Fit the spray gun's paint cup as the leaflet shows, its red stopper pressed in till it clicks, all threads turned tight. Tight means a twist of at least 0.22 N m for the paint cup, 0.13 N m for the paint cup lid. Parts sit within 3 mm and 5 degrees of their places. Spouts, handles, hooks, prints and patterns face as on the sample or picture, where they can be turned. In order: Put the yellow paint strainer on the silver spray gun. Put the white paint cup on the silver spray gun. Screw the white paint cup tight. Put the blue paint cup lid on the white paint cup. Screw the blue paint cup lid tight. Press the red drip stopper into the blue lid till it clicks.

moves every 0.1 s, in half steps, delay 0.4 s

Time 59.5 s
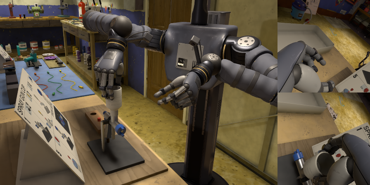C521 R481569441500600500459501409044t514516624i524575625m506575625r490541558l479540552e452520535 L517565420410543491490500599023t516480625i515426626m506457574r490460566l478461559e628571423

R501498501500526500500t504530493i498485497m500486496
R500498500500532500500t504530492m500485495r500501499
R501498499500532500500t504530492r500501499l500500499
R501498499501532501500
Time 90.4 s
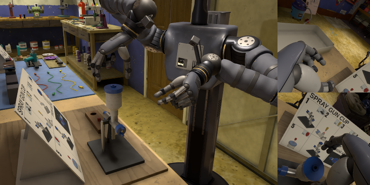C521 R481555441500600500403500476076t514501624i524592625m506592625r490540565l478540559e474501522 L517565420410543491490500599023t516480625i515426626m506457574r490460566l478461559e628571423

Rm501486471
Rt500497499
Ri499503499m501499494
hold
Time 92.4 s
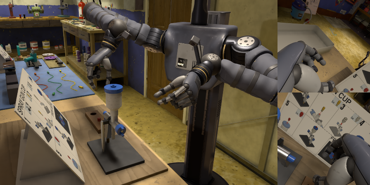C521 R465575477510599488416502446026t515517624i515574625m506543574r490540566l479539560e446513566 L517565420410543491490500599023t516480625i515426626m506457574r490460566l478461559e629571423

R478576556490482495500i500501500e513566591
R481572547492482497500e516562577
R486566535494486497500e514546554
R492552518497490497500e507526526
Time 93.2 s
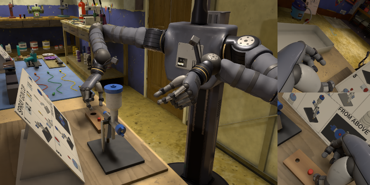C521 R455607499521596482433500426024t515520624i515574625m506544575r490540566l479539560e446541603 L517565420410543491490500599023t516480625i515426626m506457574r490460566l478461559e629571423

hold
R504512499t500505500i500495500
R509526495
R509532495i500495500
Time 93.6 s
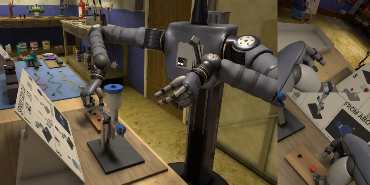C521 R456611498522596481436500423024t515520624i515574625m506544575r490540566l479539560e446543603 L517565420410543491490500599023t516480625i515426626m506457574r490460566l478461559e629571424

R506528495t500504500i500495500
R504520496499502499500i500495500
R504514496t500503500i500495500
Rt500504500i500494500
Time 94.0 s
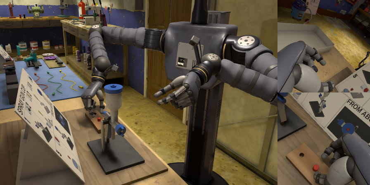C521 R457615498522596481436500423018t515524624i516570626m506543575r490540566l479539560e445543601 L517565420410543491490500599023t516480625i515426626m506457574r490460566l478461559e629571424

Ri500494500
Rt499504500i500494500
Rt500504500i501494500
Rt500504500i501494500
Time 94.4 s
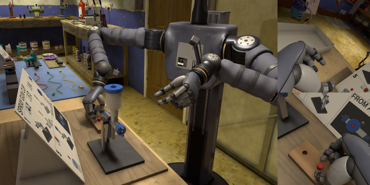C521 R458619497523596481435500424012t515527624i516564626m506543575r490540566l479539560e444545599 L517565420410543491490500599023t516480625i515426626m506457574r490460566l478461559e629571424

Rt500501500i500498499
Rt500505499i500494498m500500499r500500499
Rt501509497i501490496m500500497r500500497l501501498
Rt501512496i502488496
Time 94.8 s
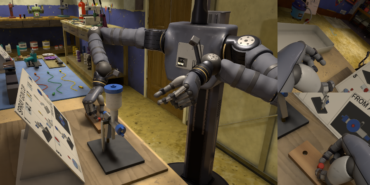C521 R458619497522596481435500424004t515531624i516558626m506543575r490540566l479539560e444545598 L517565420410543491490500599023t516480625i515426626m506457574r490460566l478461559e629571424

Ri502489496m500500497r500500497l501500497
Rt501512497i502488496m500500497r500500497l500500497
R500496500m500500497r500500497
R500492500m500500497r500500497l500500498
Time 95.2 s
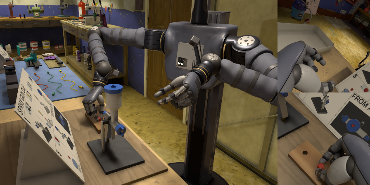C521 R458619497522596481435500424003t515532624i516556626m506544573r490540564l479539558e444545598 L517565420410543491490500599023t516480625i515426626m506457574r490460566l478461559e629571424

R500486500m500500497r500500497l500501498
R500480500
R501468499m500500497r500501498l500501498
R503456492
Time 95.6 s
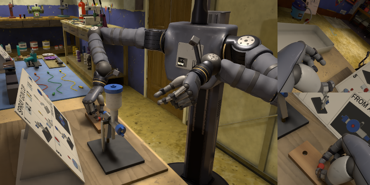C521 R458618497522596481435500424002t515532624i516556626m506544569r490540561l479540555e444545599 L517565420410543491490500599023t516480625i515426626m506457574r490460566l478461559e629571424

R510438472500498500500m500500497r499501498l500501498e495472477
R518424454
R522418444501498501500
R523418442500498500500m500501499r500502499
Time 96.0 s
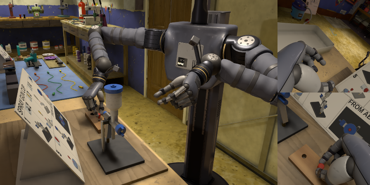C521 R458613497522596481435500424002t515532624i516556626m506544566r491541558l478541553e444544600 L517565420410543491490500599023t516480625i515426626m506457574r490460566l478461559e629571424

R524420440500498500500
R523422442500498500500e499448436
R524422440e503446438
R523422439e507450439
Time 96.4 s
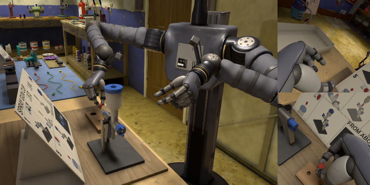C521 R462596487522596481436500423003t515532624i516556626m506544564r490541556l478541551e443537592 L517565420410543491490500599023t516480625i515426626m506457574r490460566l478461559e628571423

R524424437500498500500e510454440
R524426437e514454438
R526426436e519456437
R526430433497498500500e521460437
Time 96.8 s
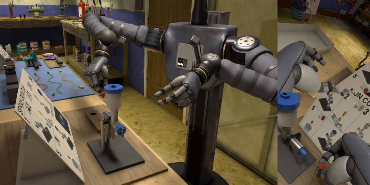C521 R468579474523596482437500422003t515532624i516556626m506545563r490543556l478542551e442526579 L517565420410543491490500599023t516480625i515426626m506457574r490460566l478461559e628571423

R527434429
R526442428500498500500
R526458430
R524478440
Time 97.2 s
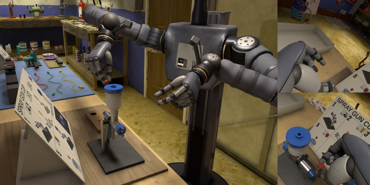C521 R473563460523596482438500422003t515532624i516556626m506545563r490543556l478542551e446516565 L517565420410543491490500599023t516480625i515426626m506457574r490460566l478461559e628571423

R516502464
R504520486
R499518499
hold
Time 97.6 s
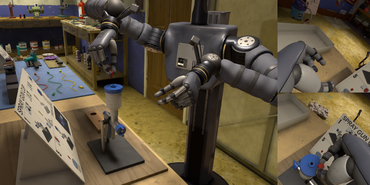C521 R479552444523596482439500421003t515532624i516556626m506545563r490543556l478542551e451509550 L517565420410543491490500599023t516480625i515426626m506457574r490460566l478461559e628571423

hold
hold
hold
R500502500499498501500
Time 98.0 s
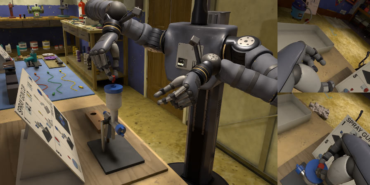C521 R480554441523596482439500421003t515532624i516556626m506545563r490543556l478542551e453510544 L517565420410543491490500599023t516480625i515426626m506457574r490460566l478461559e628571423

R501506499
R501508499497500500500t502512496e501496501
R501508499
R500508500
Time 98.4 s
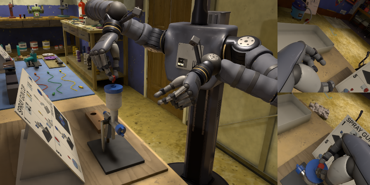C521 R480554441523596482439500421003t515532624i516556626m506545563r490543556l478542551e453510544 L517565420410543491490500599023t516480625i515426626m506457574r490460566l478461559e628571423

R500508500
R500508500
R501510501
R501510501
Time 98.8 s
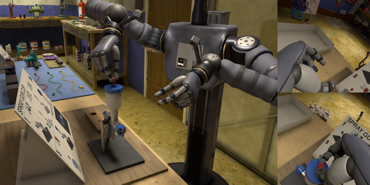C521 R481556440523595480439498421003t515532624i516556626m506545563r490543556l478542551e453510545 L517565420410543491490500599023t516480625i515426626m506457574r490460566l478461559e628571423

R500508500
hold
hold
hold
